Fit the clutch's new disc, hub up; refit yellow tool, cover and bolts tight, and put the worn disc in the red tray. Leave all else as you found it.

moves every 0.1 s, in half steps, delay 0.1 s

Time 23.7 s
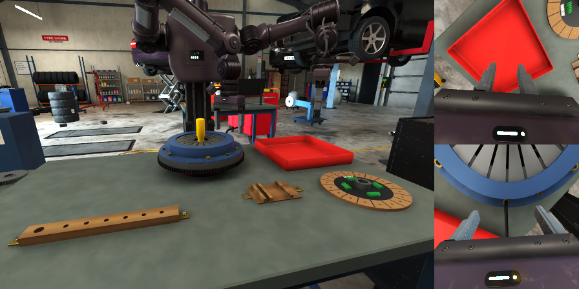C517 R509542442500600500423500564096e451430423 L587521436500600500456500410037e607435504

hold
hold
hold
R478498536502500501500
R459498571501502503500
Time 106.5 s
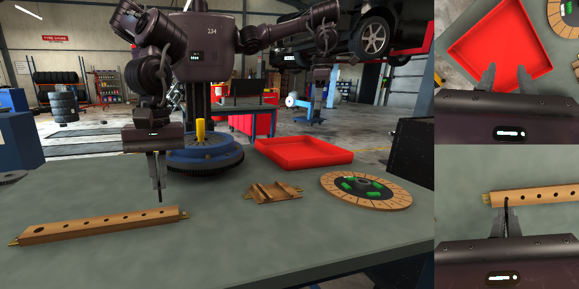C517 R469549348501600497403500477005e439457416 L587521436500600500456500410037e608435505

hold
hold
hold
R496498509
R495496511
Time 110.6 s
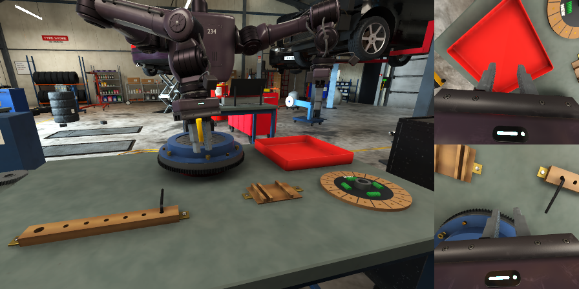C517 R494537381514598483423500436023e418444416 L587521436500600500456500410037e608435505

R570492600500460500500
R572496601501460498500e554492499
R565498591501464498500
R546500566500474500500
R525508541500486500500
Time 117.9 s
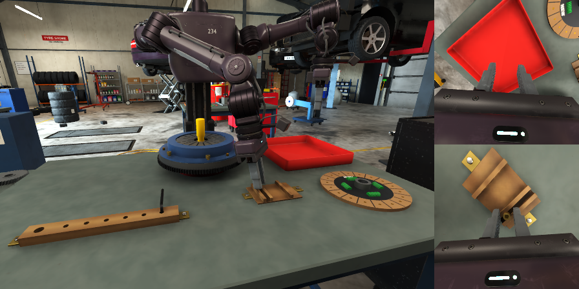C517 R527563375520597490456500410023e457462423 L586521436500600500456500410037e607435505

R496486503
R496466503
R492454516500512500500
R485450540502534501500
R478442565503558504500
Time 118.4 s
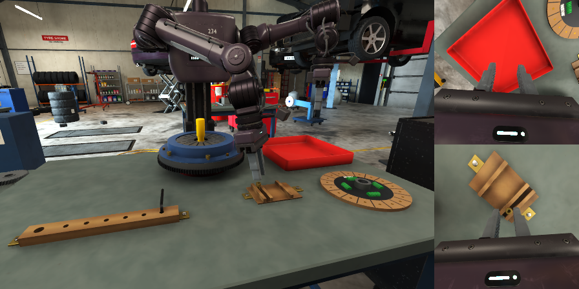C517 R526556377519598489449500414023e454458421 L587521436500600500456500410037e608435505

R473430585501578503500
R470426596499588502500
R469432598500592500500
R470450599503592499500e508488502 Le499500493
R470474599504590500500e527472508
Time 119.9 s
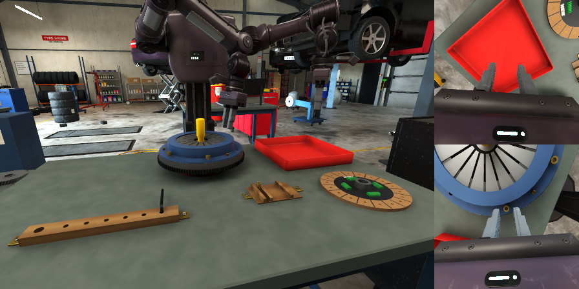C517 R507540440481597487446500584023e461432428 L586521436500600500456500410037e607435504

hold
R496500503500500500500
R496498503
R497506501
R500522500
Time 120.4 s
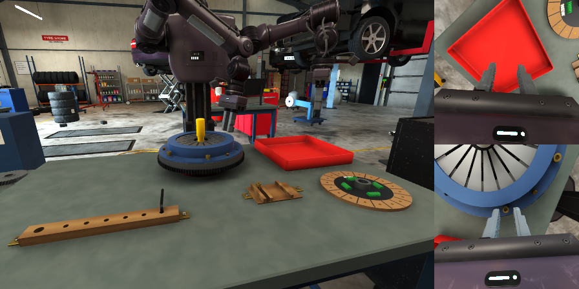C517 R507542441481597488446500584023e462434427 L586521436500600500456500410037e608435504

R499532502
R498526504
R497514501
R497506501
hold
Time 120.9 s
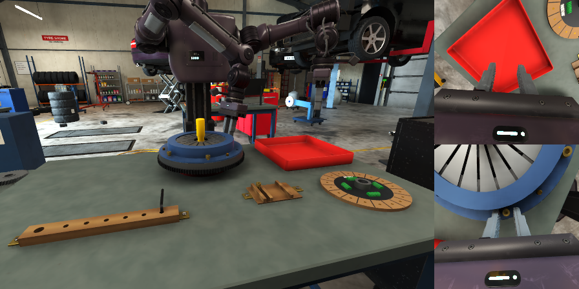C517 R507548440481597488446500584023e464438427 L587521436500600500456500410037e608435504

hold
R497498501500500500477
hold
hold
hold
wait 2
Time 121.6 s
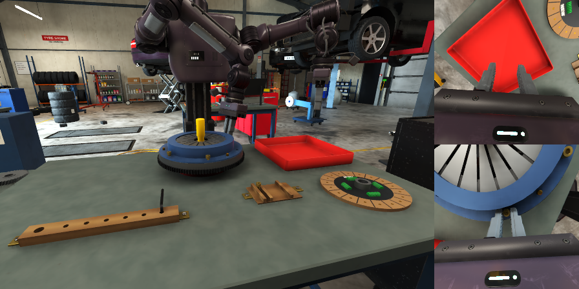C517 R507548440481597488446500584012e464438427 L587521436500600500456500410037e608435504

hold
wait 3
R496498503500458500500
R496498503500422500500e506468512
R496496503500444500500
R498492504
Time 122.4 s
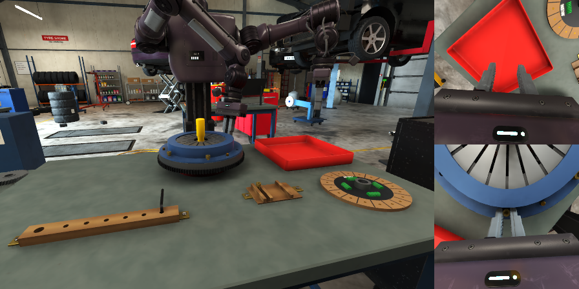C517 R507548441486597482420500561012e465435429 L587521436500600500456500410037e608435504

R499482502501498498500
R497468501
R497450501500500500500
R495442496
R492460476500496500500
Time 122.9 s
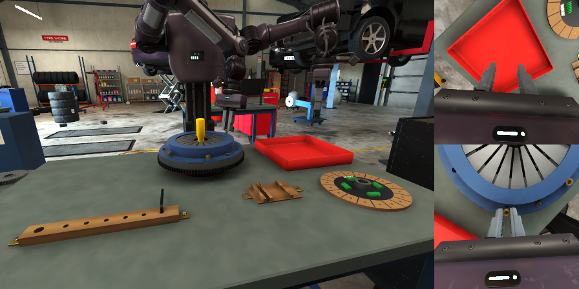C517 R507539440487598482418500558012e462429429 L586521436500600500456500410037e608435504

R486486447500494500500
R480498408500490500500e464488487
R474498383500486500500e456486486
R464496376498484499500e451490486
R453496380498484499500e449492487
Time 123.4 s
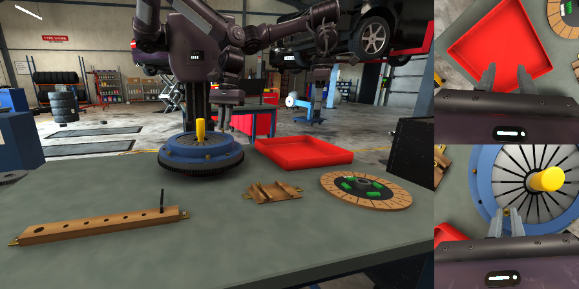C517 R503536418488598481413499550012e452424426 L587521436500600500456500410037e607435504

R437496390498484499500e444494487
R423496397498484499500e429506482
R418498399500484500500e417530474
R418504399500486500500e417544474
R425516398500486500500e434552480
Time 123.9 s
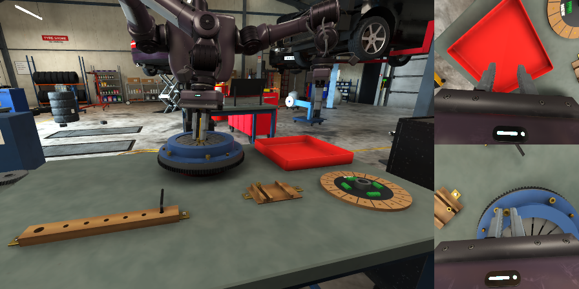C517 R484536387492598480407500536012e433425421 L586521436500600500456500410037e608435505

R435530396498484499500e453562482
R444538395498484499500e475568483
R447542393497484501500e495566487
R444546394497484501500e510566489
R450546401498486499500e524570492
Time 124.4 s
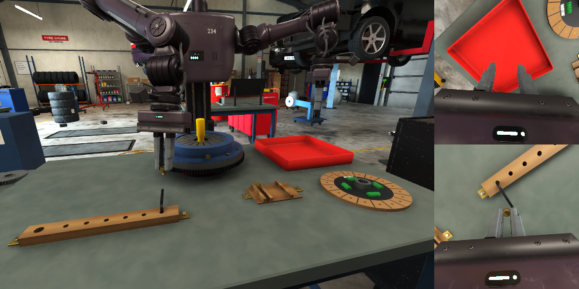C517 R467546357495598479403499522012e421441416 L587521436500600500456500410037e608435505

R466546433498490499500e530566497
R486542469498494499500
R497524492
hold
hold
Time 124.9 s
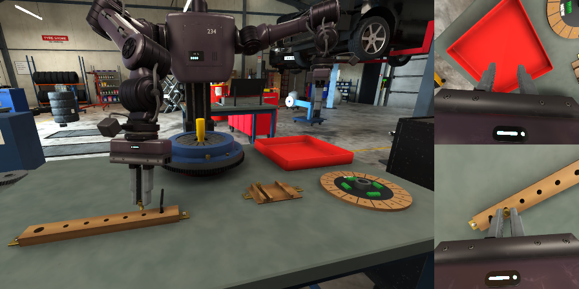C517 R460556344496597478401500516012e425454415 L586521436500600500456500410037e608436505

hold
hold
hold
R499510502
R498520504
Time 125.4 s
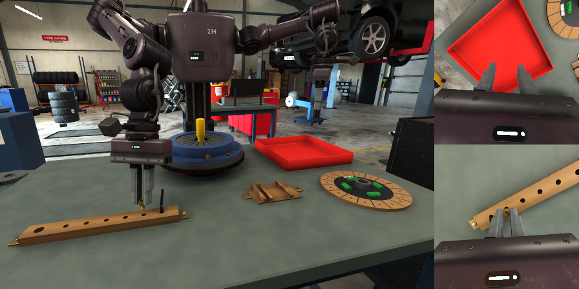C517 R461557344496597478401500516012e425455415 L586521436500600500456500410037e608436505

R498522504
R497516501
R498514504
R498512504
hold
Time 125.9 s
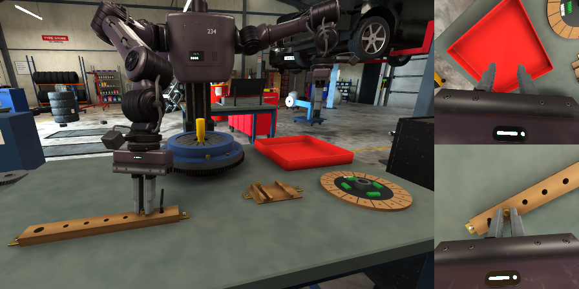C517 R461562344496597478401500516012e427458415 L586521436500600500456500410037e608436505

hold
hold
R496502503500500500512 L497498501
hold
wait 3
R501502503
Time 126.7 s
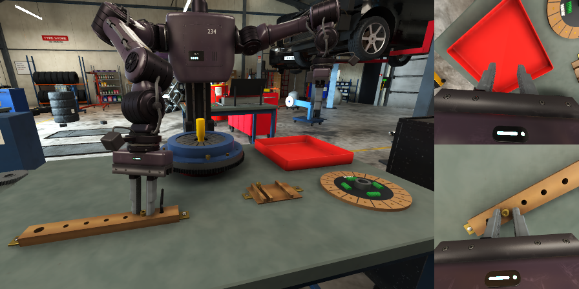C517 R460562344496597478401500516023e427458415 L586521436500600500456500410037e608435505

R501490503
R501470503
R508456515500498500500
R523456540500496500500
R541456568500492500500
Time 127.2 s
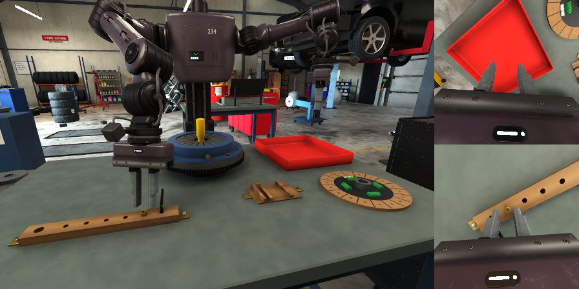C517 R462557345496597478401500516024e425454415 L587521436500600500456500410037e608436505

R558448588500488500500
R567444596500486500500
R568442599502486501500e507460503
R568446599502488501500e518460504
R571454603500488500500
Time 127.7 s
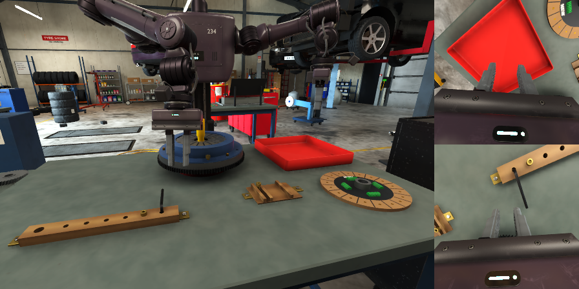C517 R478543368499597477400500505024e420443416 L586521436500600500456500410037e608435505

R562468589501488498500
R541486562503492499500
R519510534502496501500
R505536513
R498538504
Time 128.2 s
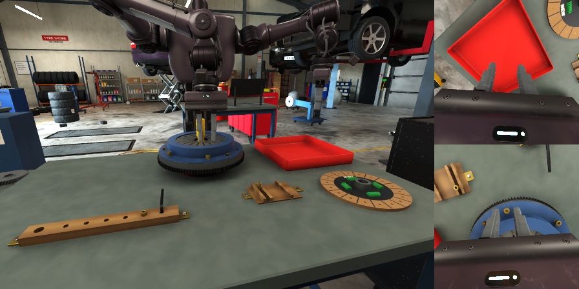C517 R492538388500597477400499496024e426440416 L587521436500600500456500410037e608435504

R497518501
hold
hold
R498516504
R497532501
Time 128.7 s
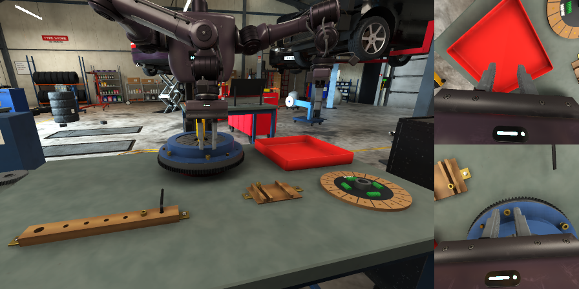C517 R492542388500597478400499496024e426441416 L586521436500600500456500410037e608435505

R497530501
R497518501
R496508503498498499500
hold
hold
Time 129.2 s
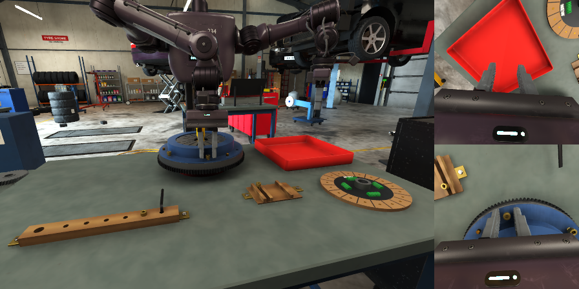C517 R492548388501597477400500495024e427445416 L586521436500600500456500410037e608435505

R499498502501500498476
hold
hold
hold
hold
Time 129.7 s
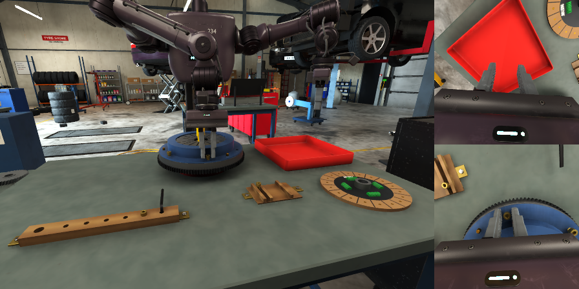C517 R492548388501597478400500495012e427445416 L586521436500600500456500410037e608435505

hold
hold
hold
R499498502500458500500e493488501
R499498502500422500500
R499496502498444499500
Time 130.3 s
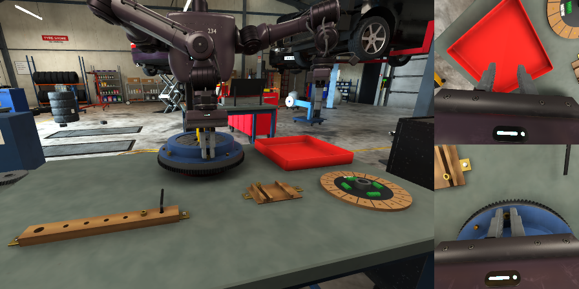C517 R492548388506598479404500474011e426444416 L587521436500600500456500410037e608435505

R499492502
R497480501500498500500
R497468501
R499450502
R494442499
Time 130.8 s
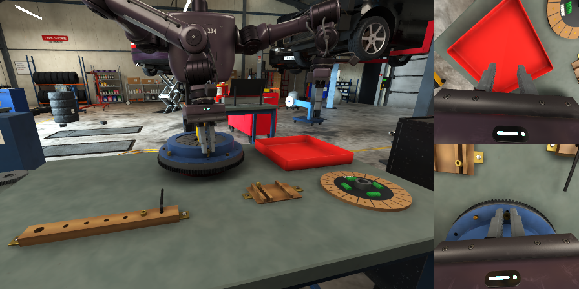C517 R493541388509597479409500458011e421438417 L587521436500600500456500410037e608435505

R479460483500504500500
R462486460500508500500
R442508432500514500500e479506501
R425520415500518500500e478514500
R419528410500518500500e483520499
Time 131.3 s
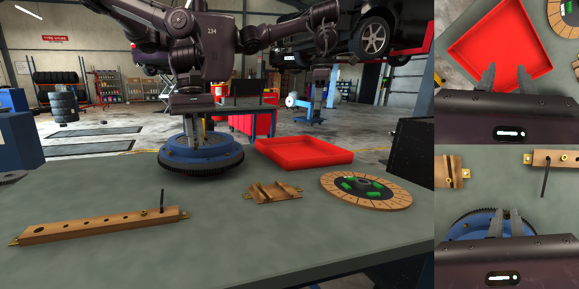C517 R481538374507598479405500468011e415437418 L586521436500600500456500410037e608435504

R419532410500518500500
R421532411500518500500
R421532411498518499500
R422534412498518499500
R426536418497516501500e524556492
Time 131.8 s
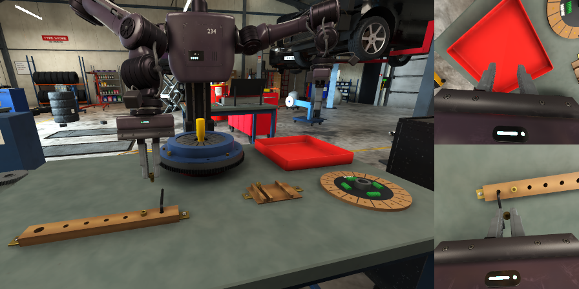C517 R461547351504598479401500483011e414444417 L586521436500600500456500410037e608435505

R451540445497512501500
R474542476
R491524496
hold
hold
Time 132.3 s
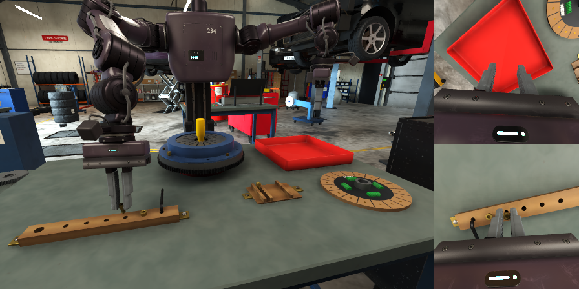C517 R452556340502597477401500490011e418454416 L586521436500600500456500410037e608435505

hold
R499510502
R501520503
R501520503
R498516504
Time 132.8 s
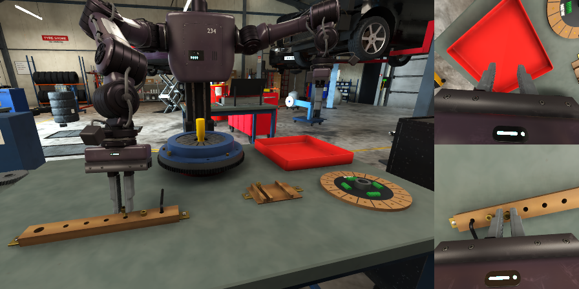C517 R452559340502597478401500490011e419456416 L586521436500600500456500410037e608435505

R496514503e511524501
R496512503e511526501
hold
R498500504
hold
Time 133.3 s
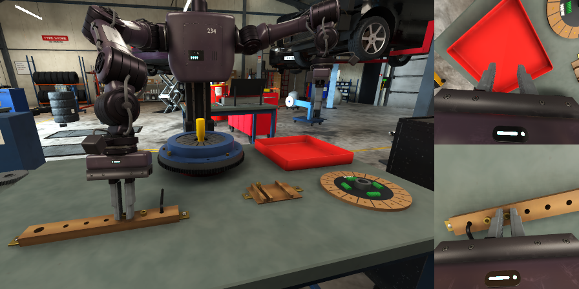C517 R452562340502597477401500490011e419460416 L586521436500600500456500410037e608435505

R498500504
R496500503500500500512
hold
hold
hold
R501496503
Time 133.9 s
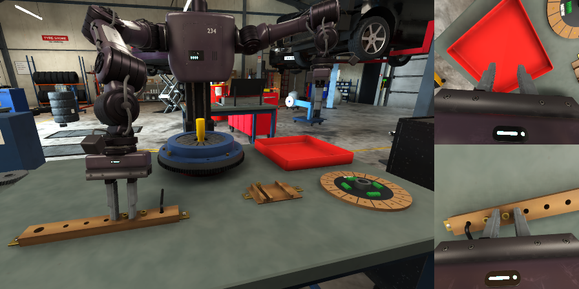C517 R452562340502597477401500490023e419460416 L586521436500600500456500410037e608435505

R501478503
R501460507
R504456533500502500500
R511460565
R518456593
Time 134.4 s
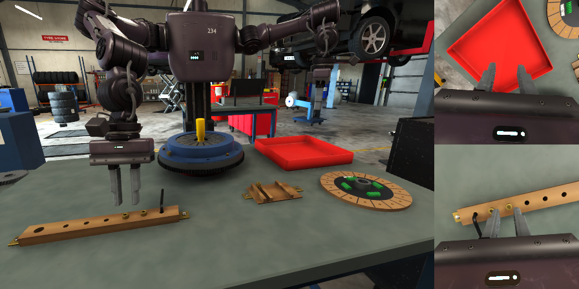C517 R453554345502597477400500490023e415455416 L587521436500600500456500410037e608435505

R522450612501502498500
R525448619
R527448619502502501500e466470515
R526450621502502501500e479470512
R525456623e484476510
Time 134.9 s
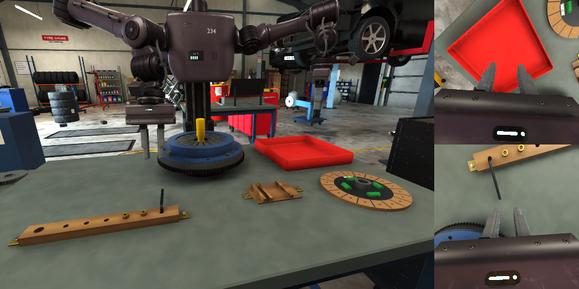C517 R461539379502597477400500492023e397443422 L586521436500600500456500410037e608435505

R521472628502502501500
R515488631
R512496632503502499500e508496497
R514500633e528478491
R524500631502502501500e560472480
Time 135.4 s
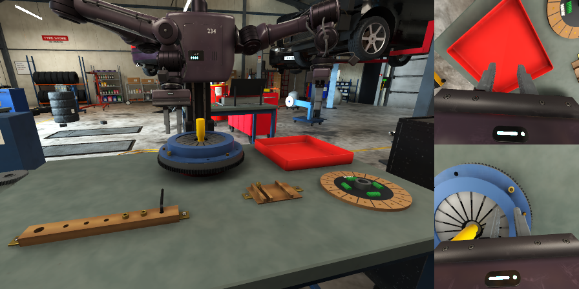C517 R465535411502597477400500493023e395441423 L586521436500600500456500410037e608435505

R534500629e598466476
R542500624500502500500e629462480
R543500618e642466490
R534500592e613478501
R519504558502502501500e574484507
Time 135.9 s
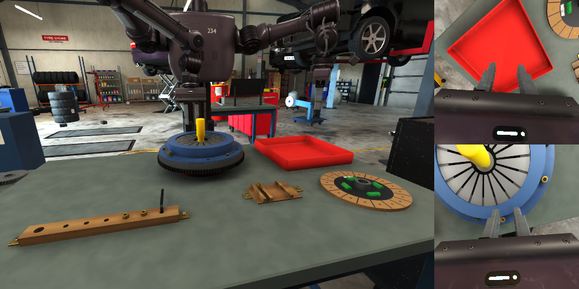C517 R476535444501597477400500494023e424431418 L587521436500600500456500410037e608435504

R505522527e548492507
R499540506e530508501
R497530501e511516496
hold
hold
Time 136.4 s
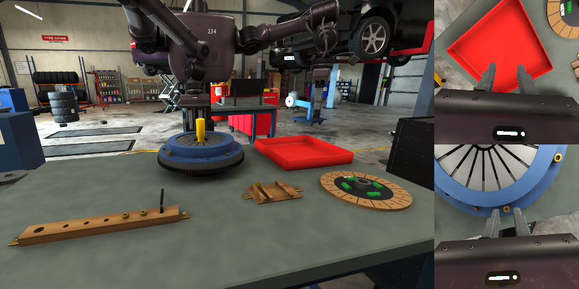C517 R477541449501597478400500495023e438431420 L586521436500600500456500410037e607435504

hold
R499518502
R499536502
R499532502
R498518499
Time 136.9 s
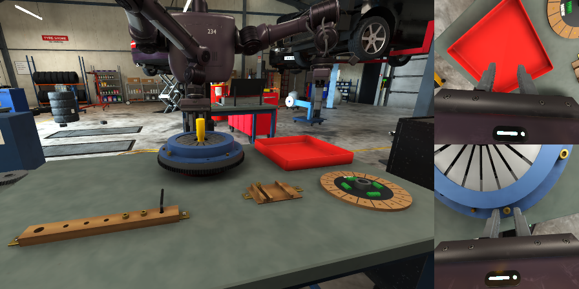C517 R478546449501597478400500495023e440435419 L586521436500600500456500410037e608435504

R497508501
hold
hold
R498498504500500500477
hold
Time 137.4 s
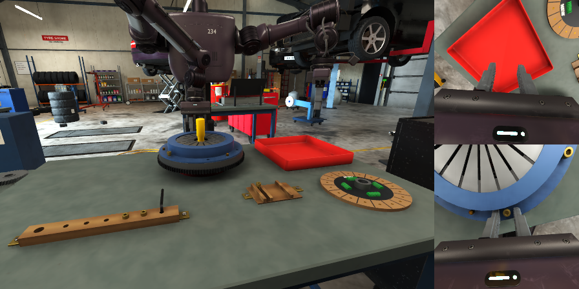C517 R478548449501597478400500495023e441437419 L586521436500600500456500410037e608435504

R497500501
hold
hold
hold
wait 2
R499498502501458498500
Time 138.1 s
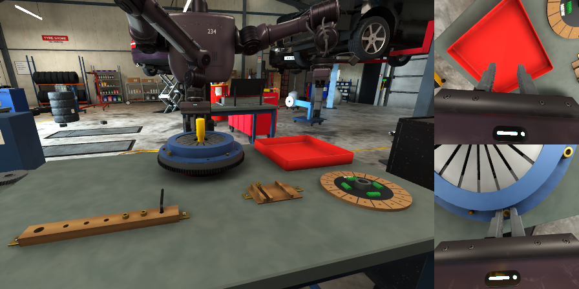C517 R478548449501597478400500495012e440437419 L586521436500600500456500410037e608435504

R499498502501422498500e454480498
R499496502499444497500
R499492502498480499500
R499480502
R499468502
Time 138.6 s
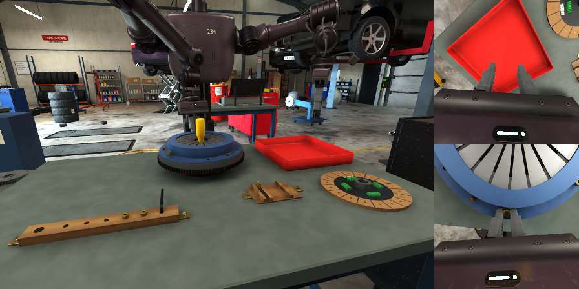C517 R478547449510597479409500458012e434432419 L586521436500600500456500410037e608435504

R497452501
R493444497
R486462473500502500500
R480486444500506500500
R471498408500508500500e405496508
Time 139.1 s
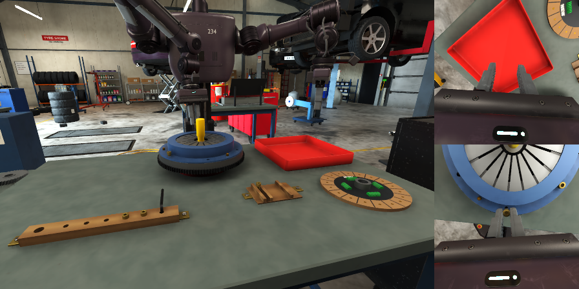C517 R477536447509597479409500459012e426425421 L587521436500600500456500410037e608435504

R463498383500510500500e386512512
R457498371501512498500e384538515
R453498371500512500500e404548516
R454498374497510501500
R458498374497510501500e460532510
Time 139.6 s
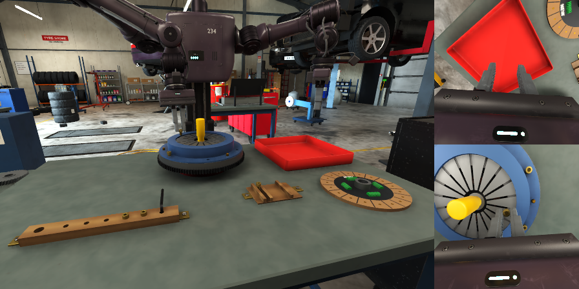C517 R467536415507598480405501468012e398431424 L586521436500600500456500410037e608435504

R461506373498512499500e477534502
R458516374500512500500e498524495
R458524374498510499500
R459530376498510499500e522536482
R460534379497512501500e534544476
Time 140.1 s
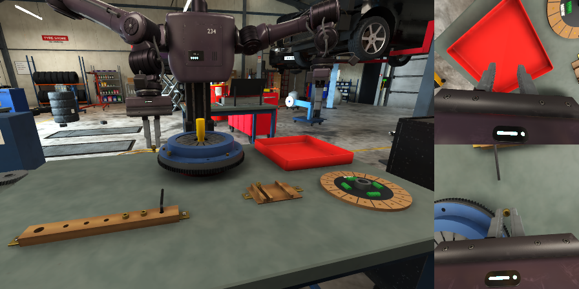C517 R454540375505598479402500479012e394441424 L586521436500600500456500410037e608435505

R462536380497512501500e551536473
R464536385498510499500
R466534391498510499500
R478538421
R491542458497502501500
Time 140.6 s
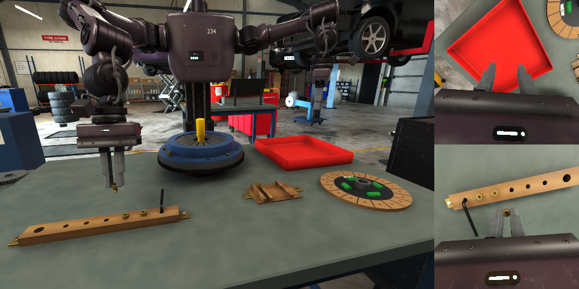C517 R444551343503598478401500490012e409451417 L586521436500600500456500410037e608435505

R498528486
R500508500
hold
hold
hold
